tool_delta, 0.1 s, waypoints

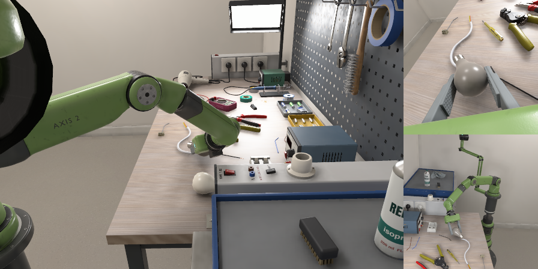R -18 472 883, -30 60 74, 93 0 37, 57. Camera 1305, -2 43 90, 100 4 0

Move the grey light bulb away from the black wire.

R522450495500499500494
